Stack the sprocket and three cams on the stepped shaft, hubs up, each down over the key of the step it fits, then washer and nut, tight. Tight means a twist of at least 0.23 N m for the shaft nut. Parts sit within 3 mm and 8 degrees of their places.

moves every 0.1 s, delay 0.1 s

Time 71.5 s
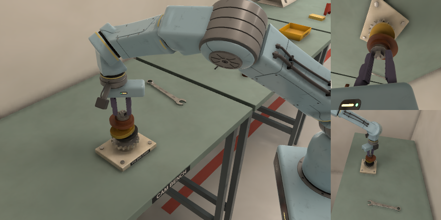C535 R463624424500600500401500485026e525547378

R504500495500441500500
R505499496500441500500
R506499496500441500500
R506500498500442500500
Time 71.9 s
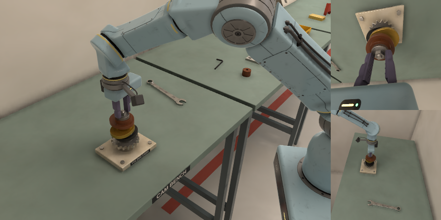C535 R464624422500600500450500413026e530540386

R507500500500441500500e509490517
R507500502500441500500e508491517
R506500503500440500500
R505500504500442499500
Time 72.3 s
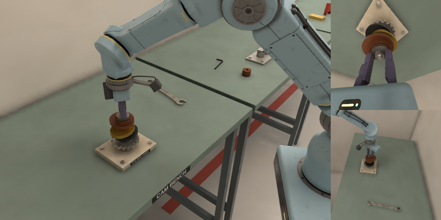C535 R467624422500600500536500407026e534535394

R504500504500443499500
R503500505499444500500
R502500506499445500500
R500500507500445500500
